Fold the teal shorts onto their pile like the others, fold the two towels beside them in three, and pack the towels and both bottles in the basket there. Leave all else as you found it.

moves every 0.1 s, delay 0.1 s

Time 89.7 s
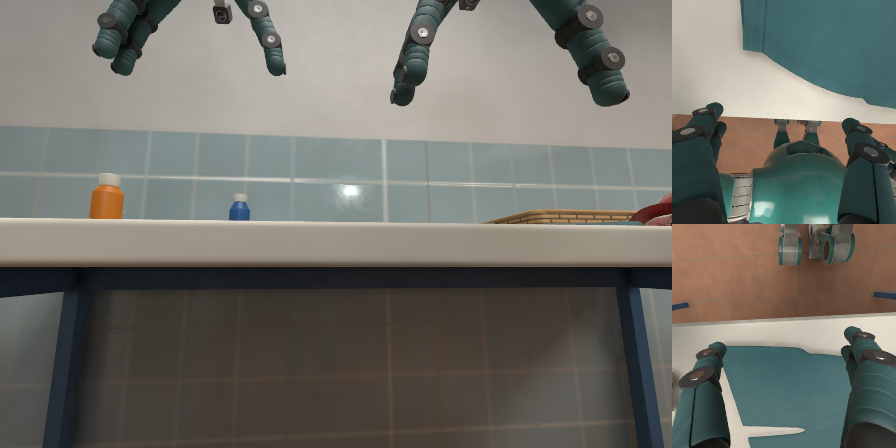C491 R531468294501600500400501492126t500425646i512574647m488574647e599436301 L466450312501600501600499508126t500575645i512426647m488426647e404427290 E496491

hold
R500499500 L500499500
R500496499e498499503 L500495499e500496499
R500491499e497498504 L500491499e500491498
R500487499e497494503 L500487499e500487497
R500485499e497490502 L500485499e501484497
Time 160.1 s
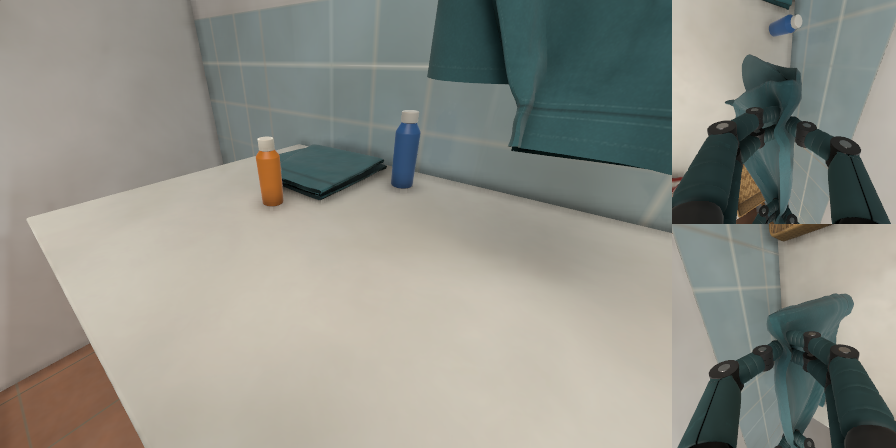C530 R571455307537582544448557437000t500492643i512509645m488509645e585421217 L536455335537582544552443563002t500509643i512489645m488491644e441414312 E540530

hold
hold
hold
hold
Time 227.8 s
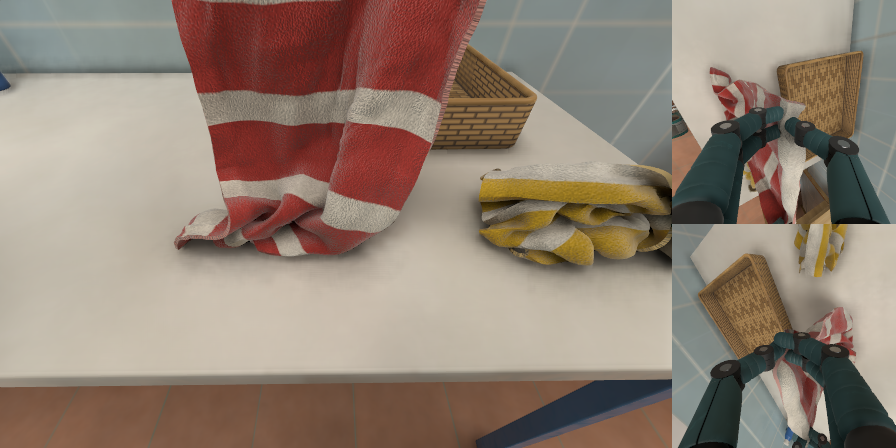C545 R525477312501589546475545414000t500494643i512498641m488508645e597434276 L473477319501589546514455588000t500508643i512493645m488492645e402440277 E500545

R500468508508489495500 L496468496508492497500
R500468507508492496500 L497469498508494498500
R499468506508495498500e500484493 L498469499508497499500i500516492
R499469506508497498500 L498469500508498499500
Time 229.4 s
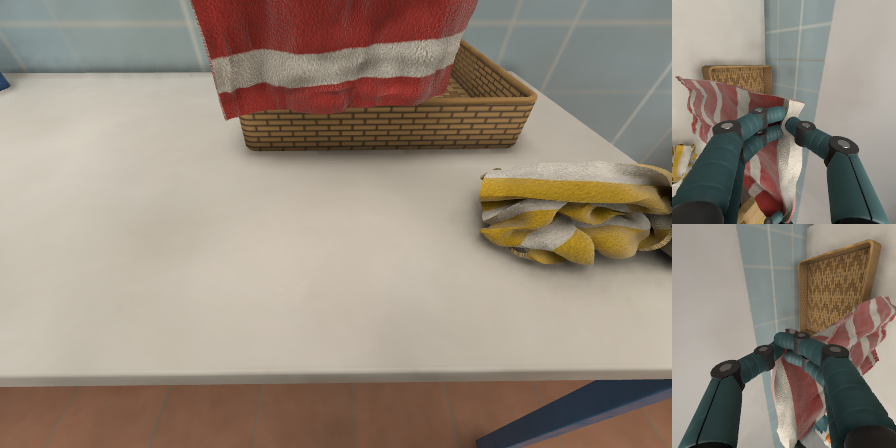C545 R524424323498558581501581442000t500494643i512498641m488507644e594415268 L470424321499559581499419559000t500508644i512494645m488493645e402417266 E500545

R500497500501500500500
hold
hold
R500500500
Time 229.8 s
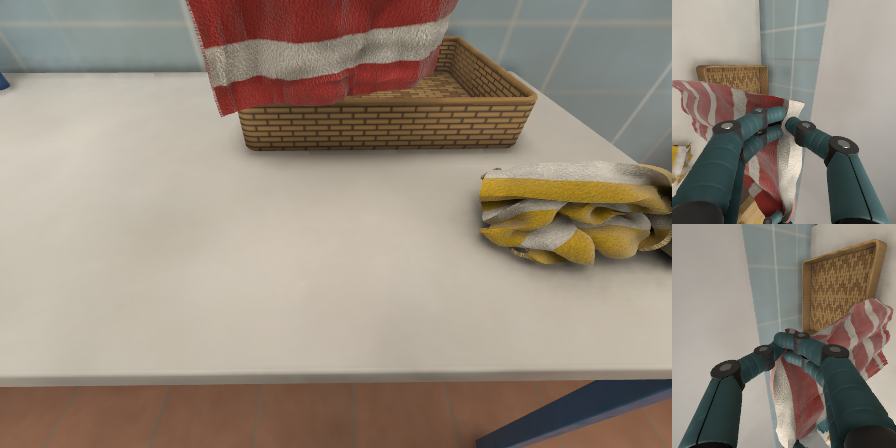C545 R524422323498557582501582443000t500493643i512498641m488507644e594414268 L470422322499557582499418557000t500508644i512494645m488493645e403417266 E500545

hold
hold
hold
hold
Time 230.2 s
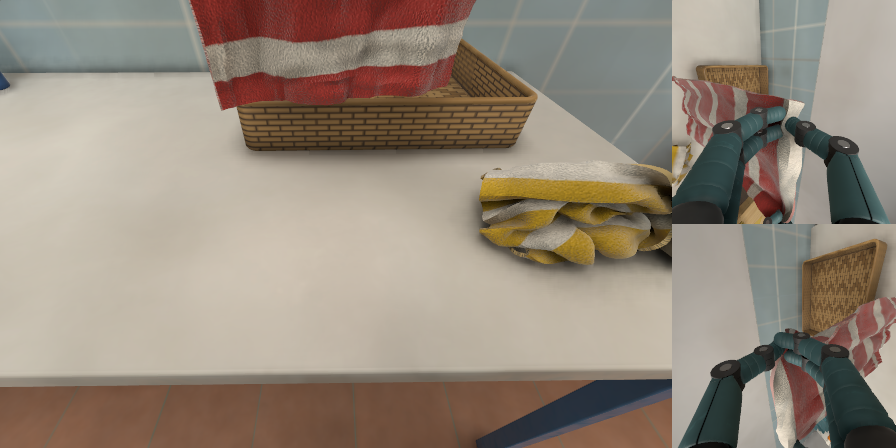C545 R524422323498557582501582443000t500493643i512498641m488507644e594414268 L470422322499557582499418557000t500508644i512494645m488493645e403417266 E500545

E500488
E500462
E500429
E500402
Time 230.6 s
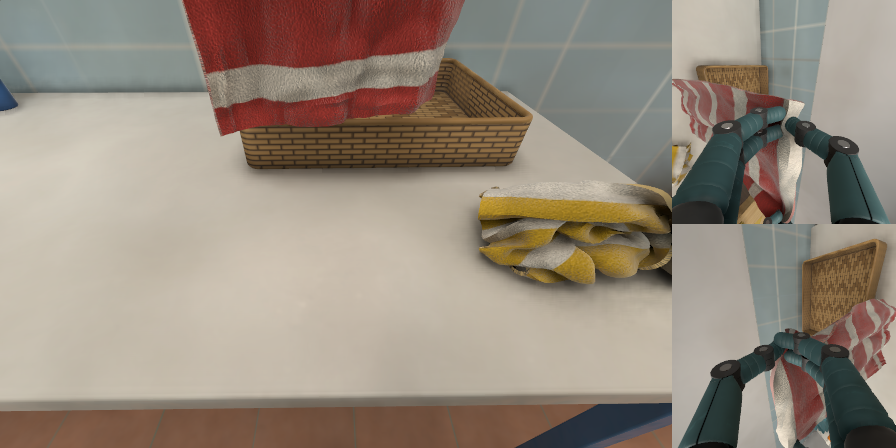C537 R524425321498557582501582443000t500493643i512498641m488507644e594417266 L470425320499557582499418557000t500508644i512494645m488493645e403419265 E500537

E500392
E500402
E500430
hold
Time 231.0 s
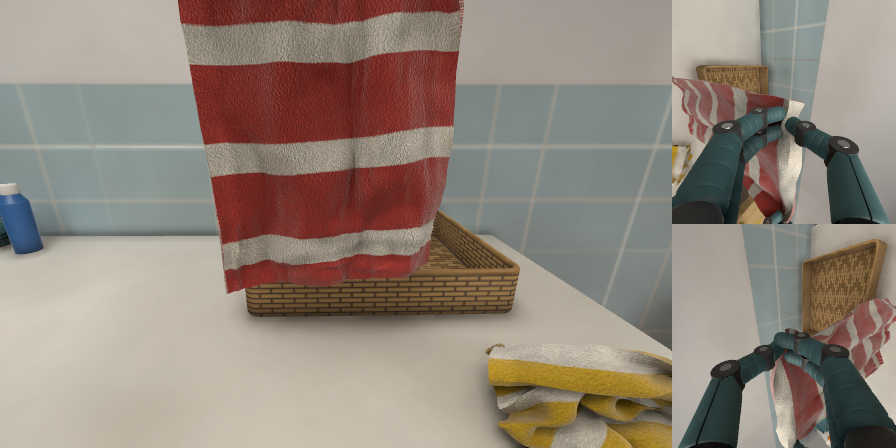C513 R524435319499557582501582443000t500493643i512498641m488507644e594427264 L470435319499557582500418557000t500508644i512494645m488493645e403429264 E500513

hold
hold
hold
hold
